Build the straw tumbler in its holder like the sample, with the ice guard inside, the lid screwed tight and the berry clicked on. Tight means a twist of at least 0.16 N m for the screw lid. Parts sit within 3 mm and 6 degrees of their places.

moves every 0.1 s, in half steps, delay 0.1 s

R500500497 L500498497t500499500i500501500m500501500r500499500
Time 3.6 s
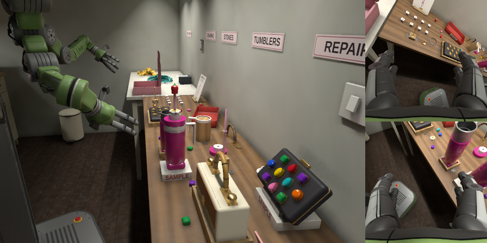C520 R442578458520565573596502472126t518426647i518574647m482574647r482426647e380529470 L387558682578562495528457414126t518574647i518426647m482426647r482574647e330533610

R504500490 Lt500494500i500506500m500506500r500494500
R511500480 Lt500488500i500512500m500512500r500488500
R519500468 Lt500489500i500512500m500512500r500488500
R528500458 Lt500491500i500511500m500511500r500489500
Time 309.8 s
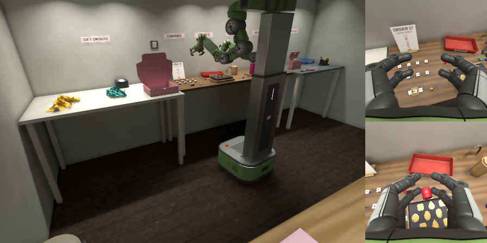C525 R601570813480564574597500526020t519483647i518518646m482517646r482482647e666555718 L539550770484556581598500519053t518535635i518466635m482465634r482535634e590549663

B494487441
B495488446
B496488451
Rm500493498 B496490457
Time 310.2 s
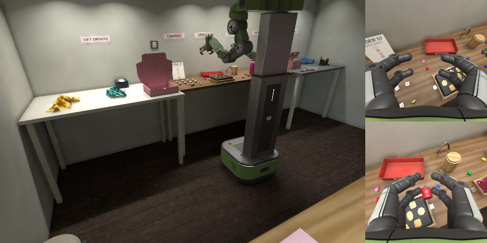C525 R634570820493564577600500509020t519483647i518518646m482518647r482482647e682555715 L565550789498556583600500502053t518535635i518466635m482465634r482535634e598549675

Rr500509497 B496491462
B497493469
B498494475
B499496480
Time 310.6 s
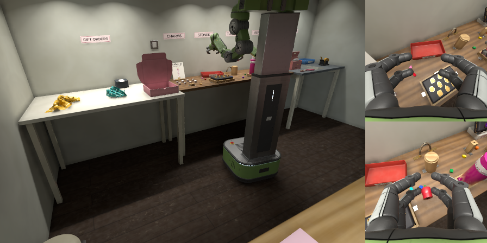C525 R656570822501564577600501498020t519483647i518518646m482518647r482482647e694555712 L584550799508556583600500491053t518535635i518466635m482465634r482535634e605549683

B499497486
B499498493
Rm500493497
hold
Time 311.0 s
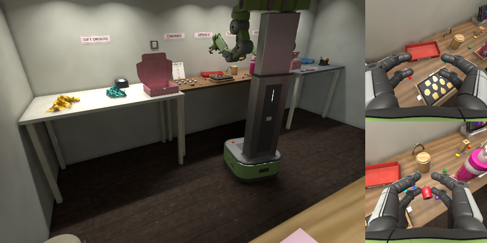C525 R661571822503564577600500495020t519483647i518518646m482518647r482482647e696555711 L589550801510556582599500488053t518535635i518466635m482465634r482535634e606549684

hold
hold
hold
Rm500493498
hold
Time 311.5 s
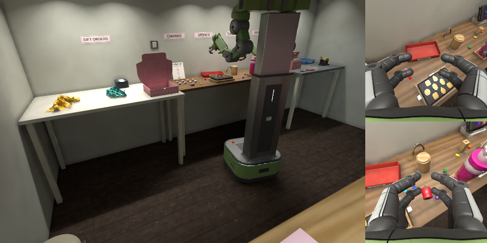C525 R661570822504564577600500495020t519483647i518518646m482518646r482482647e696555711 L589550801510556582599500488053t518535635i518466635m482465634r482535634e606549684

hold
R499518494504498500500
R498542489509496499500
R497568483513496502500
R496584481517494502500
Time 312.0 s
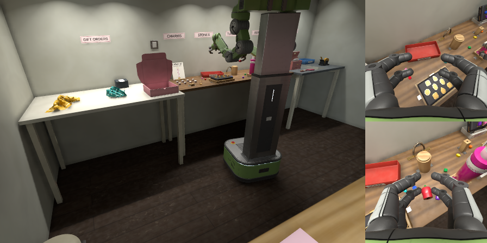C525 R661576821502561580600500497020t519483647i518518646m482518646r482482646e699559706 L589550801510556582599500488053t518535635i518466635m482465634r482535634e606549684

R495594480519494501500
R495594480519492501500
R492594479519492501500r500508498
R495594480519494501500
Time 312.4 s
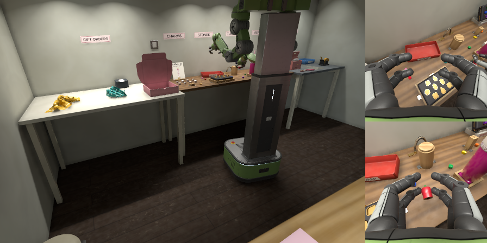C525 R659596817498550587600501502020t519483647i518518646m482518646r482482646e703566698 L589550801510556582599500488053t518535635i518466635m482465634r482535634e606549684

R494586482516494500500m500492498
R496576486513494502500
R498556492
R500536496r500507497
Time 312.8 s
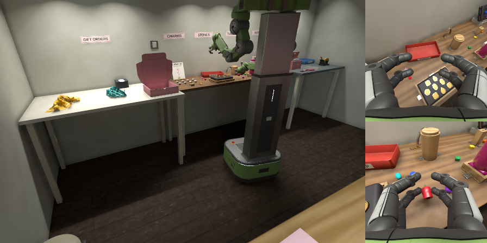C525 R658613814495541591600500506020t519483647i518518646m482518647r482482647e705571696 L589550801510556582599500488053t518535635i518466635m482465634r482535634e606549684

R502518499
R503512498
R502504499
hold
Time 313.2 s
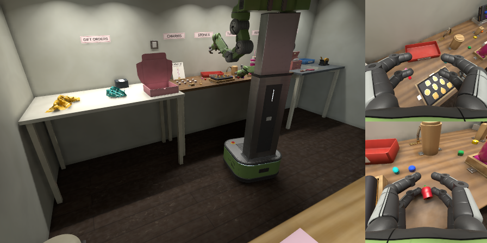C525 R658617814495540591600501506020t519483647i518518646m482518647r482482646e704571697 L589550801510556582599500488053t518535635i518466635m482465634r482535634e606549684

R502500499502500499500
hold
R501498497500500500500
hold
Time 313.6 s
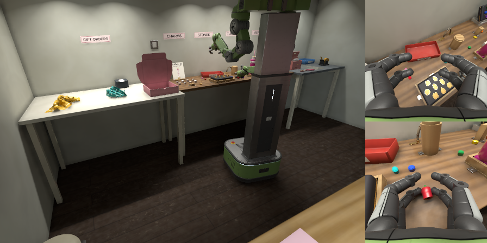C525 R658618814495540592600500506020t519483647i518518646m482518647r482482646e704572697 L589550801510556582599500488053t518535635i518466635m482465634r482535634e606549684

hold
R501502502r500507498
R502504503
R504506502
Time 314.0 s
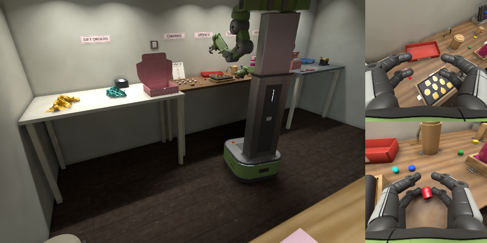C525 R658618814495540592600500506020t519483647i518518646m482518647r482482646e704571697 L589550801510556582599500488053t518535635i518466635m482465634r482535634e606549684

R504504502499500498500
R503502501
hold
R502502499
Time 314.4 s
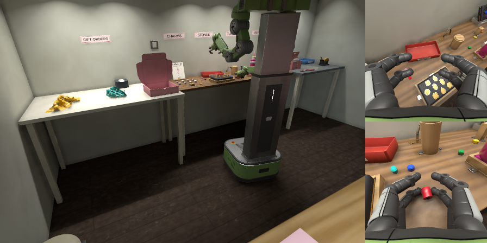C525 R658619815495540591600500506020t519483647i518518646m482518647r482482647e704571697 L589550801510556582599500488053t518535635i518466635m482465634r482535634e606549684

hold
hold
hold
Rt500497500i500502500m500495498r500505498
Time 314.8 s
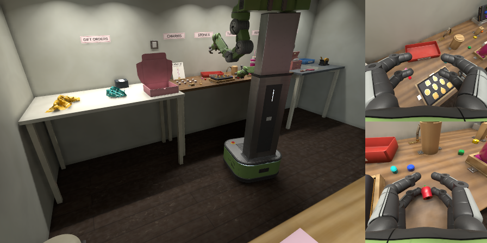C525 R658619815495540591600500506020t519483647i518518646m482518647r482482647e704571697 L589550801510556582599500488053t518535635i518466635m482465634r482535634e606549684

Rt500491500i500508500m500502498r500498498
R502500499t500491500i500509500m500504498r500496499
R502500499m500506499r500495499
Ri500503500m500506500r500495500
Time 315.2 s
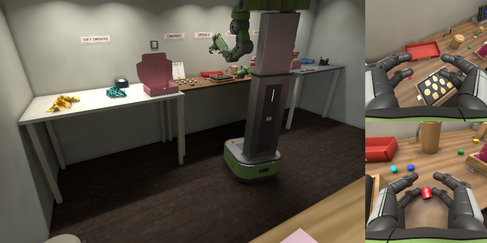C525 R658619815495541591600500506033t519475647i518524646m482519645r482480645e704571697 L589550801510556582599500488053t518535635i518466635m482465634r482535634e606549684

Rm500506502r500495501
hold
hold
hold
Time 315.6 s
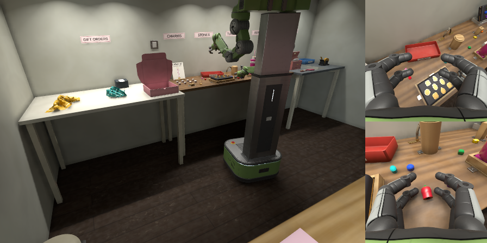C525 R658619815495540591600500506038t519473647i518527646m482527647r482474646e704571697 L589550801510556582599500488053t518535635i518466635m482465634r482535634e606549684

R502494499
R502492499498500501500
R502492499493500500500
R503492501486498499500
R501488506468496498500
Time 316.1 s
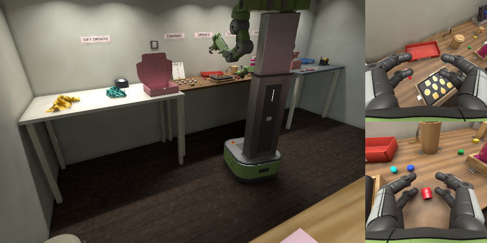C525 R659618815495544590600500506038t519473647i518527646m482527647r482474646e704570698 L589550801510556582599500488053t518535635i518466635m482465634r482535634e606549684

R501486509454494497500
R496486509446490495500
R495488508443490494500
R495492508444490491500
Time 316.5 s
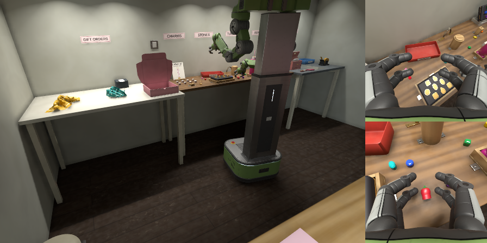C525 R659617817493567574600500510038t519473647i518527646m482527647r482474646e701565704 L589550801510556582599500488053t518535635i518466635m482465634r482535634e606549684

R497498506444490491500
R497500506444490491500
R497502506445490489500
R497504506445490489500
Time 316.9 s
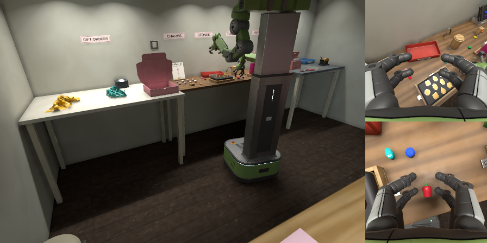C525 R657617818493591541599500517038t519473647i518527646m482527647r482474646e694555722 L589550801510556582599500488053t518535635i518466635m482465634r482535634e606549684

R499504505447492489500
R499502503462494490500
R500498500477496493500
R501498497489498497500
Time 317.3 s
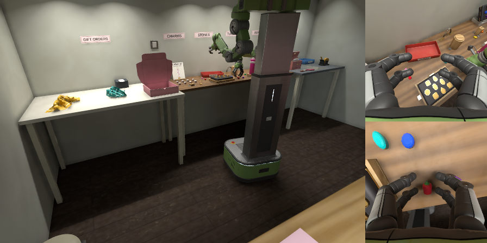C525 R657618818498600506597500523038t519473647i518527646m482527647r482474646e687542744 L589550801510556582599500488053t518535635i518466635m482465634r482535634e606549684

R501496497496500500500
hold
R502498499500500500500
hold
